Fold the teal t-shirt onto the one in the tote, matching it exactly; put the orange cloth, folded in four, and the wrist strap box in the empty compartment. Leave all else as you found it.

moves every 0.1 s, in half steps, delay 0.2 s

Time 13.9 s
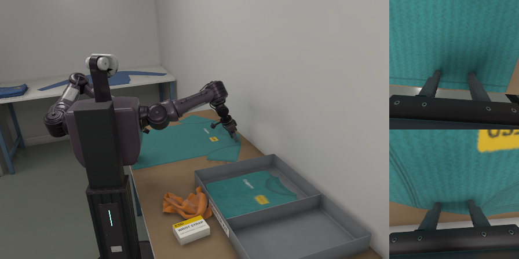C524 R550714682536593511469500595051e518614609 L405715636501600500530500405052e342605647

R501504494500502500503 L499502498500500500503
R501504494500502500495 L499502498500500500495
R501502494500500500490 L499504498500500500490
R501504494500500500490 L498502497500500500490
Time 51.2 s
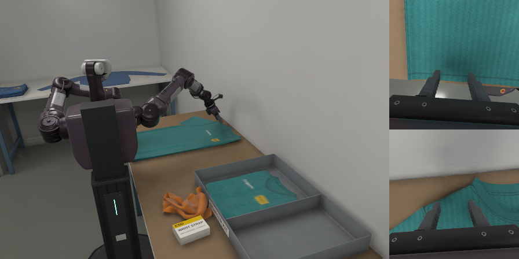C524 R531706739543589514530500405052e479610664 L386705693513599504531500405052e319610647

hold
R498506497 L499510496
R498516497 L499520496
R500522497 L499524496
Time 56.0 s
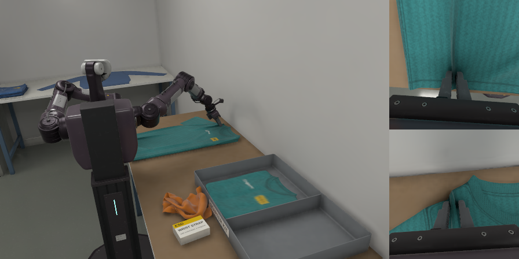C524 R532714740543589514531500405016e479615666 L387715692513599504530500405008e320615650

R499502496
hold
R500504497
hold
L499504498500500500495
R499502496
hold
R500504497
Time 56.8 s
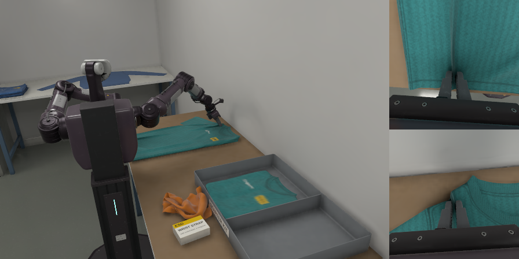C524 R533714740543589514530500405007e479615666 L387715693513599504530500405008e320615650

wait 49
L498502497
R500502497 L498500497
R500498497 L498498497
L498496497
R501494494502500499495 L499492496
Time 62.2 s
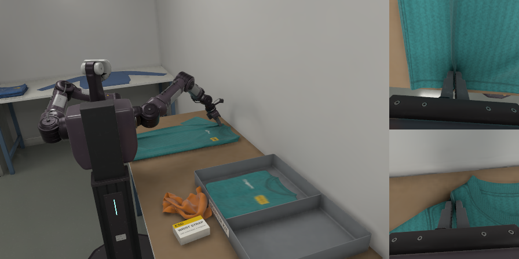C524 R533714740543589513530500405007e479615666 L387714693514599504530500405003e320615650

R501490492 L501490494
hold
hold
L498498497
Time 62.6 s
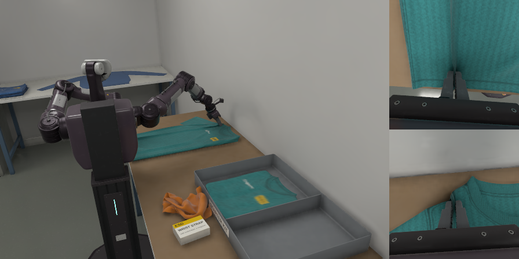C524 R533713739543589514531500405007e479614665 L387713692513599504530500405003e320614649

hold
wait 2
R499490493 L501494492
R502484486 L502488486497500500500
R506478478 L503480478496500498500
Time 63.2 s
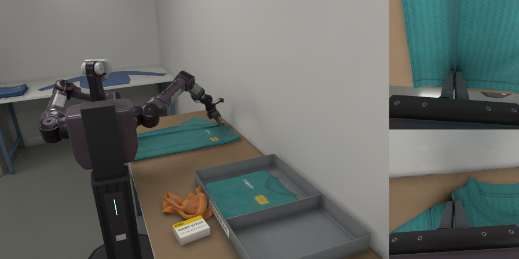C524 R533713739543589514530500405004e480614665 L387713692513599504530500405003e320614649

R508472471 L506472472495500496500
R509466465 L507466467493500498500
R509462463 L509464463490500497500
R511460461 L511462461490500497500
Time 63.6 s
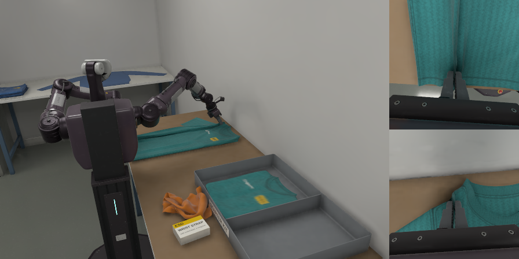C524 R534708735543589514531500405004e482610661 L388709688515599501530497405003e318612648

R511460461 L511462461490500497500
R511460461 L509462460489500496500
R511460461 L509462460491500495500
R511460461 L509460463492500496500
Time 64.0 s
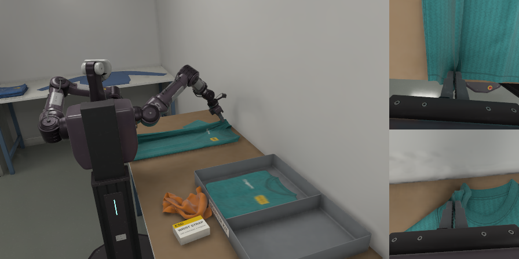C524 R536700727543589514531500405004e485603653 L390701680516598495530490405003e316609647

R511460461 L509462463490500497500
R511460461 L509462460490500497500
R511460461 L509462460490500497500
R511460461 L511462461490500497500
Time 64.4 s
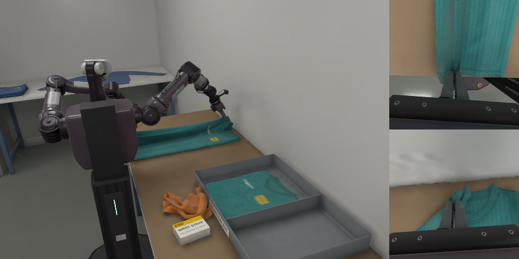C524 R539692719543589514531500405004e487597644 L393692672520597488530482406003e313606645

R511460461 L511462461491500495500
R511460461 L511460461492500496500
R511460461 L508462461490500497500
R511460461 L509462460490500497500
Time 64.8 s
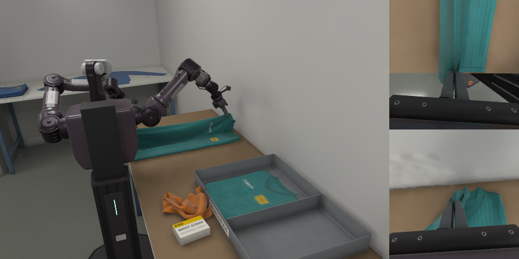C524 R542684711543589514531500405004e487592635 L395684664522596482529475408003e311605643

R509460463e507496467 L511462461492500496500
R509460463e515504463 L509462463492500496500
R511462461e515506463 L511462461492500496500
R512460463e513506465 L511460461492500496500
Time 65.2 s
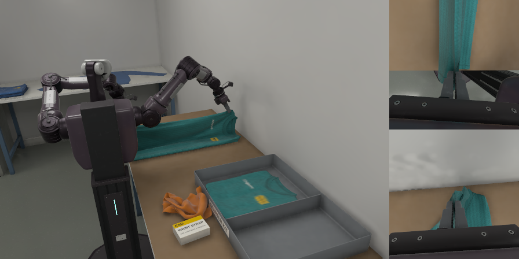C524 R544675703543589514531500405004e487588627 L398676656525594476529469409003e310603642

R511460461e513506467 L508460461492500499500
R511460461e511506469 L508462461492500499500
R511460461e508506471 L511462461492500496500
R509460463e500500474 L511462461492500496500
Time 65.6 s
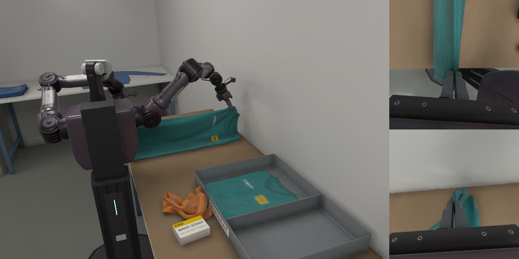C524 R547667695543589514531500405004e490589617 L400667648527592470528463412003e309602641

R510460464e496494478 L509462463490500497500
R510464467e501500482 L507466467492500496500
R506470472e508508484 L508472471493500498500
R504478479e505506491 L506480478496500498500
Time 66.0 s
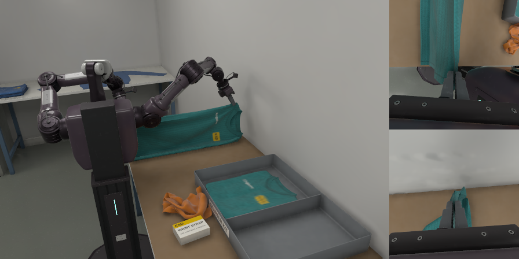C524 R549658688543589514531500405004e490589609 L403659640529589465528457414003e309601640

R505484484 L502486483496500498500
R503490490 L500492490
hold
hold
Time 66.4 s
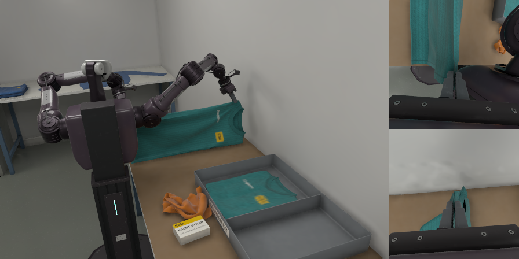C524 R551654683543589514531500405004e491590605 L404654635530587462527453416003e308601640

hold
L498498497
hold
hold
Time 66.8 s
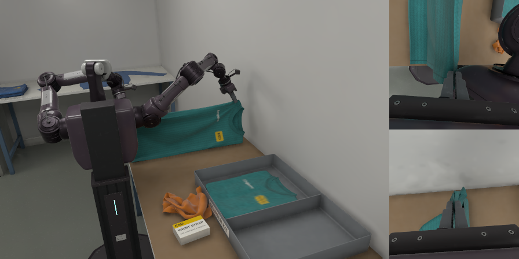C524 R551653683543589514531500405004e491589605 L404654635530587461527453416003e308601640

hold
hold
hold
hold
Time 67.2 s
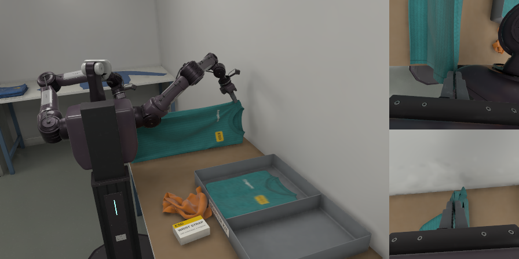C524 R551653683543589514531500405004e491589605 L404654635530587461527453416003e308601640

R497500502 L497502502
R495504506 L495506506501500502500
R493510513 L493508513504500502500
R492514519 L492512519
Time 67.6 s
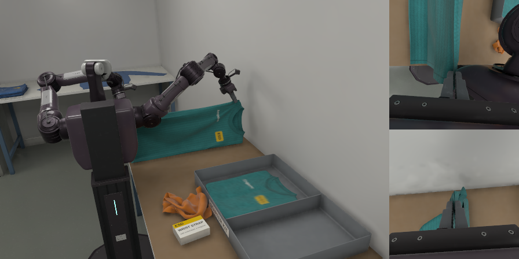C524 R551654683543589514531500405004e491589605 L404654636530587461527453416003e308601640

R492518522 L488516524504502502500
R491520525502502499500 L488520527
R490522526 L490522526502500503500
R491524525 L488524524
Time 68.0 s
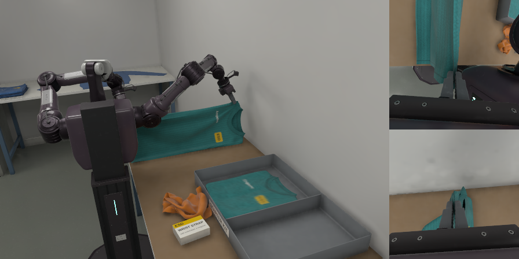C524 R549657688543589514530500405004e492590609 L403657640529588463527456415003e309601640

R490524523 L490524523503500500500
R489526521 L492526522
R490526520 L490528520503500500500
R493528521 L489530521
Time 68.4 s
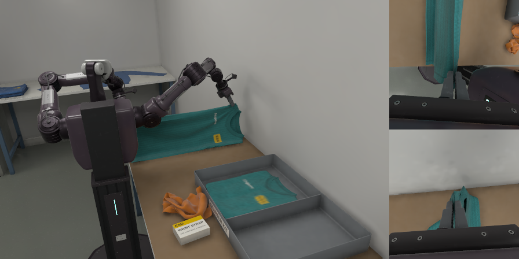C524 R548663694543589514530500405004e493593614 L401663647528589465528457414003e309601641

R492528522 L490530520503500500500
R492528522 L490530520
R492528522 L490530520
R490528520 L490528520503500500500
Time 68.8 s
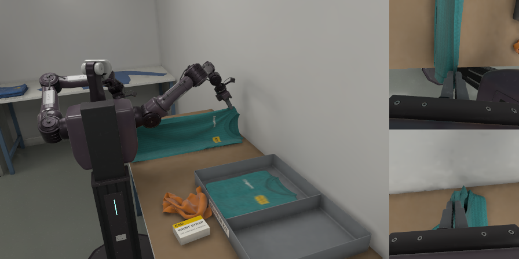C524 R546670699543589514530500404004e495595619 L399669652528590466528459413003e309603642

R490526520 L492528522
R492526522 L492528522
R493528521 L489528521501500502500
R492528522 L490528523504500502500
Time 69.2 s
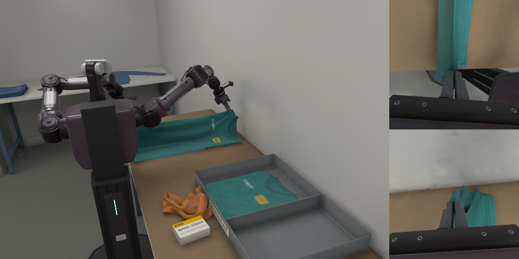C524 R544676704543589514530500405004e496598624 L397676657527590467528460413003e310605643

R490526520 L492528522
R490526520 L490528520
R490526523 L490526520503500500500
R492526522 L490526523
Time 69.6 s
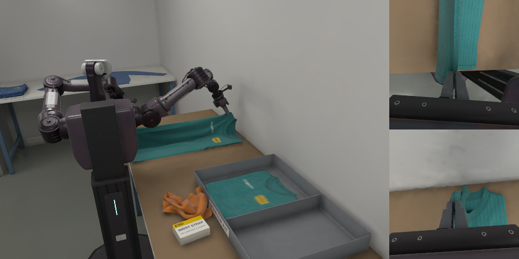C524 R543683710543589514530500404004e497602630 L395683663526591469528462412003e311607645

R492526522 L490526523503500500500
R490526523499500498500 L490528523503500500500
R490524523496500498500 L490526523
R490524523 L490526523503500500500
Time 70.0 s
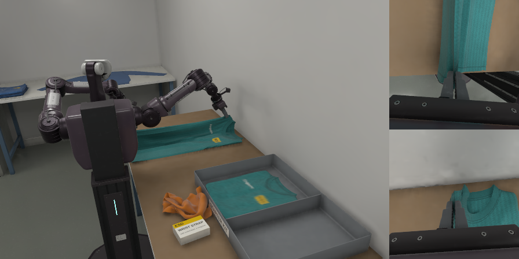C524 R541689715543589514530500405004e497606636 L394689668526592470528463412003e312609646

R490524523497500500500 L490526523
R492524522 L490524523503500500500
R492522522499498498500 L490524523
R490522523499500498500 L490524523503500500500
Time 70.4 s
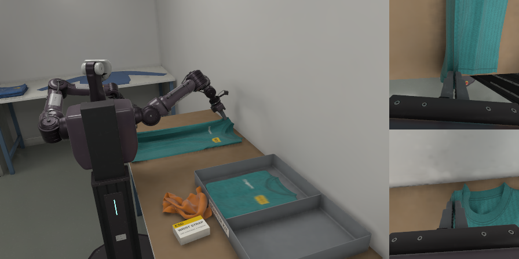C524 R539695721544589511530497405004e495609644 L392695674526592471528464411003e314612647

R488522524497500500500 L488524524504500502500
R490520526496500498500 L490522526
R490520526 L488522527
R490520526499500498500 L488522527503500500500
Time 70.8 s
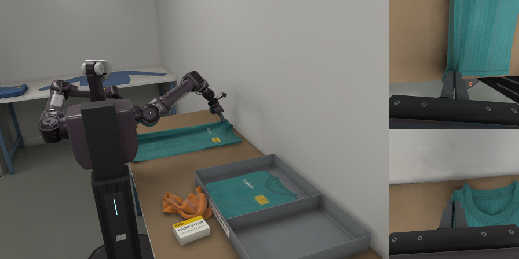C524 R537701727545589509530495405004e491612653 L390701680525593473528466410003e316614649

R490520526497500500500 L490520526
R490518526496500498500 L490520526503500500500
R492516522 L490518523503500500500
R491514517499498498500 L491516517
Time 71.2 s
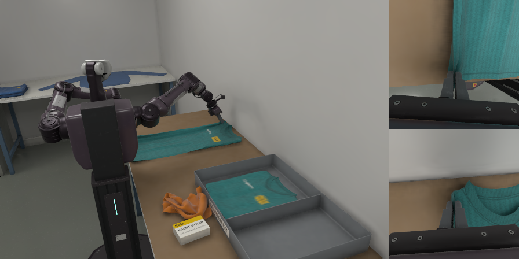C524 R535706734545589507530492405004e485616662 L388706687525593474528467410003e319617650

R493510513 L494510512503500500500
R495506506500500500500 L496506508
R497500502 L497504502501500502500
R499498498
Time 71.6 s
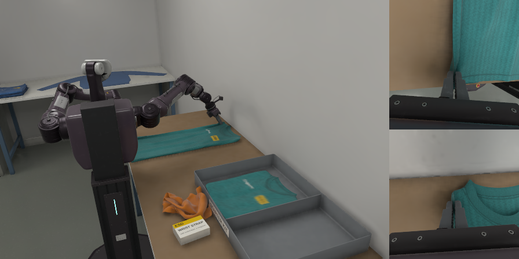C524 R534710739546589505530490405004e480620668 L386710691525594475529469409003e321619651

hold
hold
hold
hold
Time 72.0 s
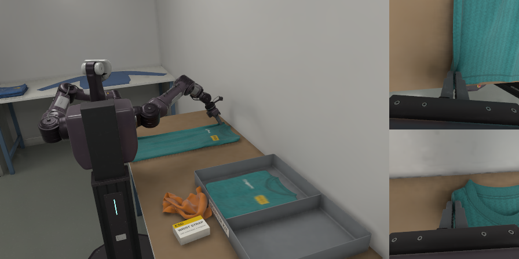C524 R533711739546589505530490405004e479621668 L386711692524594476529469409003e322619651

R497494500500500500521 L497496500500500500522
R497492502500500500526 L496494501500500500527
R496492505 L497494502
R496492505500500500530 L497494502502500499531
R495492504 L497492502
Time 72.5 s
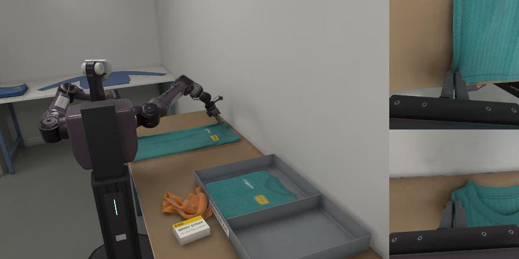C524 R533710740546589505530490405010e478621669 L386710693524594476529469409007e322619651

R495490504500500500505 L497492502500500500508
R495488504 L497490502
R497488502 L498488504
R497490500
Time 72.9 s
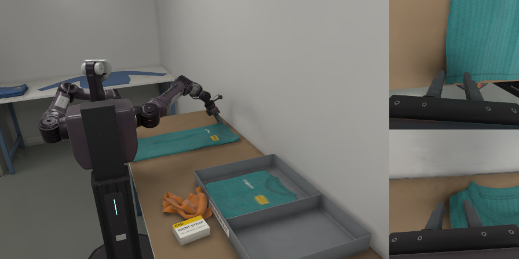C524 R533709742546589505530490405037e477621670 L385709694524594476529469409036e323618651

L498498497
hold
hold
hold
R499490496e493502508 L499492496e510492500
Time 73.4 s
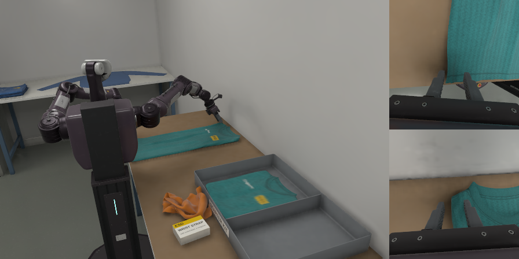C524 R532708743546589505530490405037e476621671 L385708695524594476529469409036e323617651

R499478496e493490508 L499480496e510480500
R498464497e493478508 L498466497e508472501
R496454495e495470506 L498456497e508464501
R496446495e494464505 L499448498e508458501
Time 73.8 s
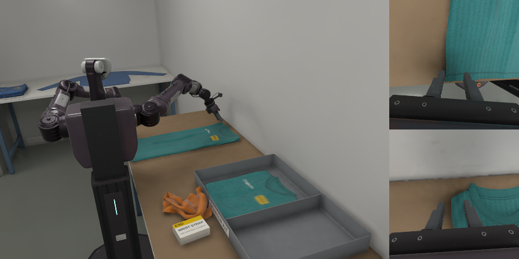C524 R532705743546589505530489405037e476619671 L385705694524594476529469409036e323615650

R499448496e494464505 L499450498e508458501
R499454496e493466508 L498454497e508460501
R499460496e493470508 L498460497e508464501
R499458496e493470508 L498460497e508466501
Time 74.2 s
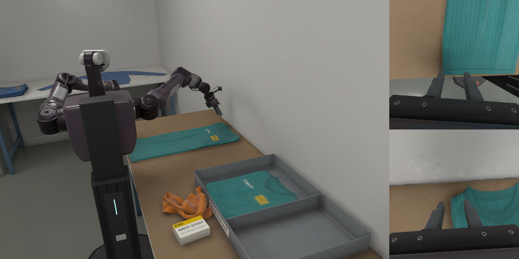C524 R532694743546589505530490405037e476610671 L385694695524594476529469409036e323605650

R499460496e493472508 L498462497e510466503
R496460495e495472506 L499462496e510466503
R498460494e495472506 L499462496e510466503
R499458496e493470508 L500460497e510466503
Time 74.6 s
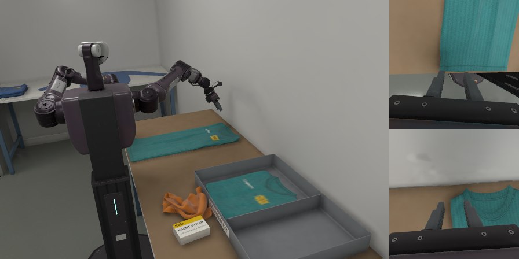C524 R532686743546589505530490405037e476601671 L385685695524594476529469409036e323596650

R499456496e493468508 L498458497e510464503
R498454497e493468508 L498456497e508462501
R498456494e493470508 L498458497e508464501
R498464494e493474508 L498466497e510468503
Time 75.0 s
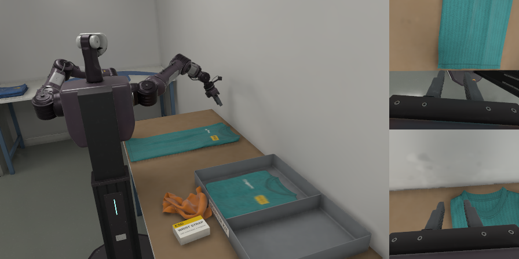C524 R532677743546589505530490405037e476592671 L385676695524594476529469409036e323588650

R498474494e495480509 L499476496e509474505
hold
hold
R498498497
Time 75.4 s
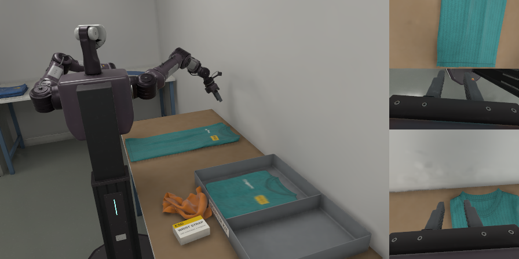C524 R532670743546589505530489405037e476584671 L385670695524594476529469409036e323580650

hold
hold
R489494489 L491496495501500502500
R480494480500502503503 L483498491502500503503
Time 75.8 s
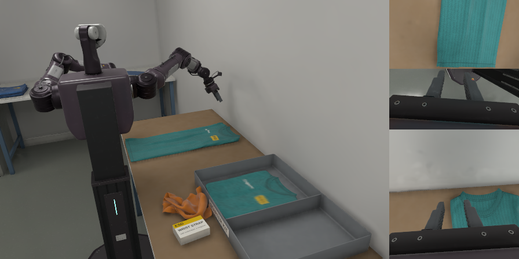C524 R532671743546589505530490405037e476584671 L385670695524594476529469409036e323580650

R468492472499502506500 L475500487504500502500
R459490466501500507504 L469500486505500504505
R448490459499500508500 L461498482505502504500
R442490454499502511500 L458500479505502506500
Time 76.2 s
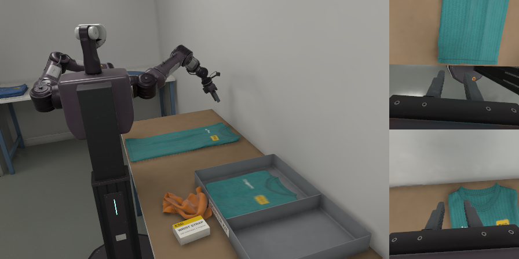C524 R527670739543590504530490405037e478580668 L382671693523595478529472409041e320578650

R440490453499502511500 L457502480505500506500
R439490451499502511504 L455502482506500505504
R439490451499502511500 L454500480506502505500
R439490454499502511500 L454500480505502506500
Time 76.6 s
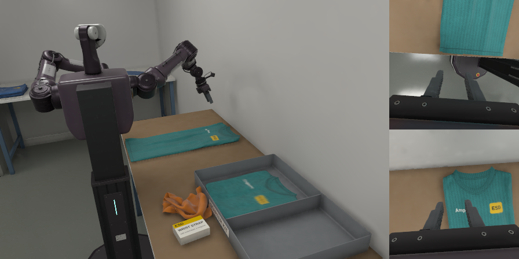C524 R515668730536593504530492405044e484574659 L373671690519597482530477407045e313576648

R439492454499502511500 L454500480505502506500
R439490454499500511505 L455500482506502505504
R440490453499500511500e512488473 L455502482506500505500
R440490453499502511500e502476476 L454502480505500506500
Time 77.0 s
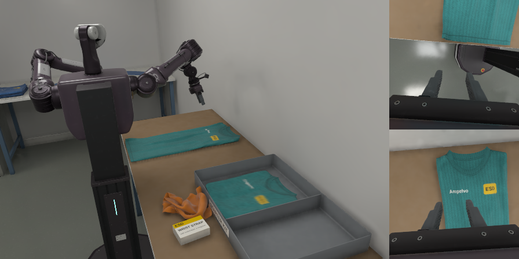C524 R501667720528596503529494405049e491572651 L363671686514598486529482406049e305573644

R439490454499502511500e503482478 L454500480505502506500
R438490452499502511504e506488478 L454500480506502505505
R440490453497502512500e508492478 L457500480506500505500
R440490453499500511500e506490478 L457500480505500506500
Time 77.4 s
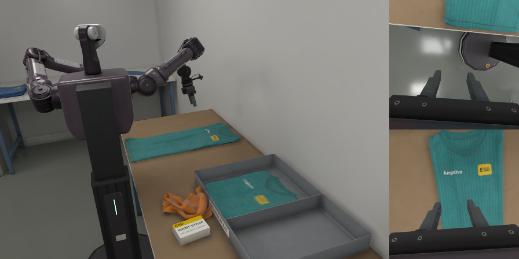C524 R488665711520598502529496404053e493568644 L353672682510599490529488405054e298570640

R439490454499500511500e507494479 L455502482506502508500
R439490454499502511504e504492482 L455502482508502507504
R439490454500502513500e505494481 L455500482506500505500
R442490454499500511500 L455500482505500506500
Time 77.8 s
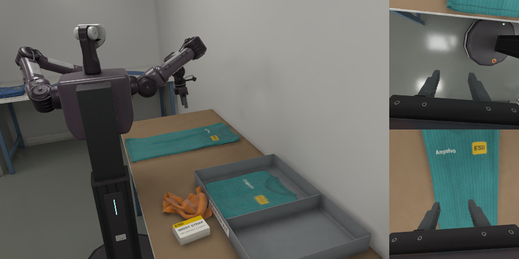C524 R474663701512599501529498404057e495567638 L343672679505600495529494404058e292568635

R448490459499500511500 L461500482504502505500
R456492466499502508500 L468502485504502505500
R466494473499502506500 L476500488
R477496480499500506503 L482498494502500503503
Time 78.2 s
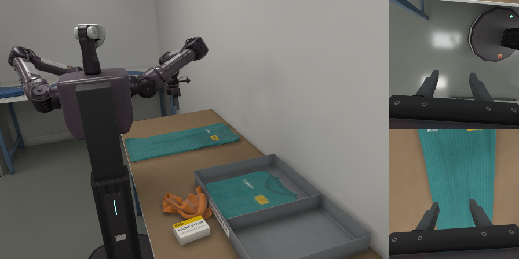C524 R462661692503600501528500404058e498567632 L334673675501600499528498404058e286567630

R487498490 L489500496
R496498495 L496500495
hold
hold
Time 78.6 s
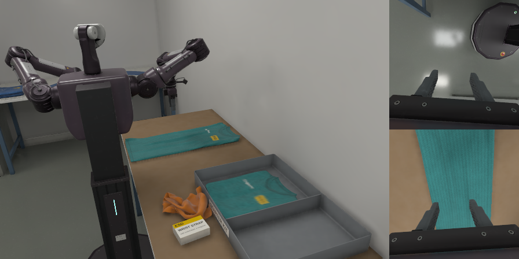C524 R458661689501600500528500404058e499568631 L331673674499600500528500404061e284566628

R499498496
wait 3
B501501499
B502502494
B504503487
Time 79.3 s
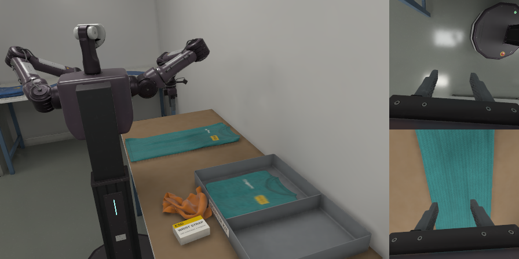C524 R458661689501600500528500404061e499568631 L331673674499600500528500404061e284566628

B506505480
B508507473
B509509467
B511510461
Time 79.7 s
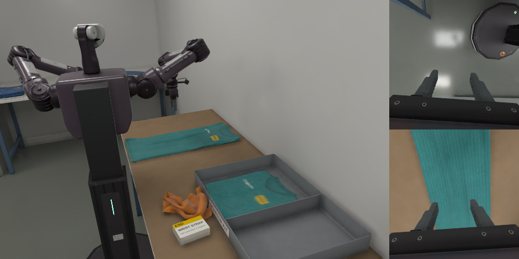C524 R461661687501600500523500403061e499568628 L334673678499600500524500403061e284566633

B514512455
B516513449
B517514443
B518515439
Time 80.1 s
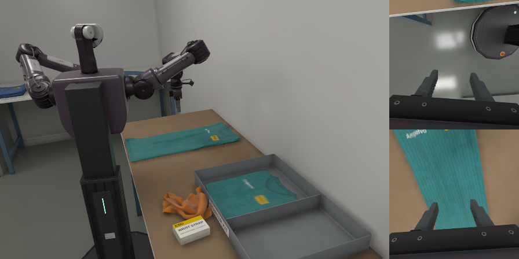C524 R468661680501600500510500401061e499568618 L341673688499600500511500401061e286566649

B520517434
B521518431
B522518427
B523519424
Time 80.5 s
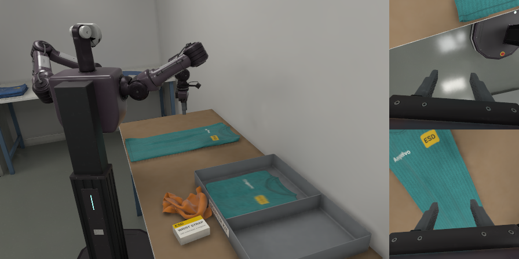C524 R478661669501600500491500400061e496568603 L354673701499600500491500400061e292566672

B524520421
B525520419
B525520419
B525520418
